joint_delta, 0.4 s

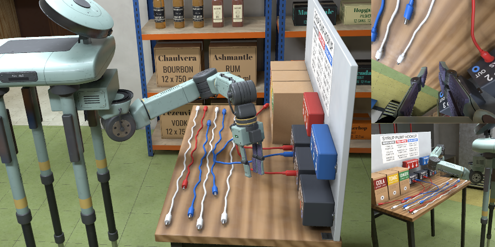R joints -24 105 75 98 -103 -91 -19, 691 -269 126, 11 -18 -98, 85 53 0, 27. Torso joints 608. Base. Camera 581 -1542 889, -6 90 -42, 100 5 -5

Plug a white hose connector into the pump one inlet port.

R533483486518482494614500 B500500500
